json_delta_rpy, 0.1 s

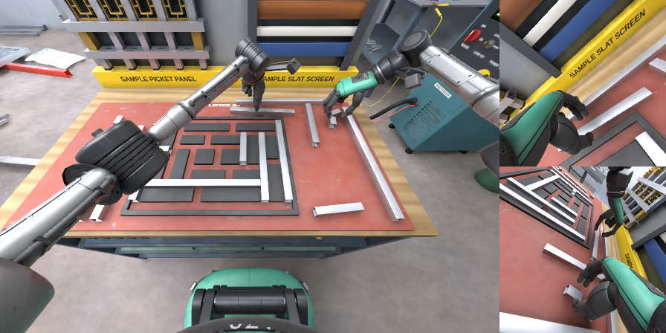R 655 -296 55, 0 0 -100, 21 98 0, 30, tips 15 24 125, 24 70 126, 6 69 125, -10 40 66, -21 39 60. L 714 -27 54, 0 0 -100, -100 6 0, 30, tips 15 -24 124, 24 -69 125, 7 -69 125, -10 -40 66, -21 -39 59. Base. Head 0 41. Camera 194 0 426, 55 0 -83, 0 -100 0

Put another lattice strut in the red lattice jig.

{"right": {"position": {"x": 0.3, "y": -0.1, "z": -5.6}, "grip": 0.32}, "left": {"position": {"x": 0.2, "y": -0.4, "z": -4.4}, "rotation": {"roll": 0.0, "pitch": 0.1, "yaw": -0.5}}}
